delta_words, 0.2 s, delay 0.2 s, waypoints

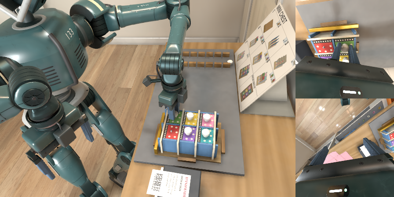R -236 448 312, 0 100 0, 60 0 80, 110. L 23 603 562, 0 100 -1, 52 1 85, 23. Base. Camera 706, -8 68 73, 99 11 0

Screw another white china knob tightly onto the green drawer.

R right 0 L right 1 down 1 cw 53 open 10 B500500500
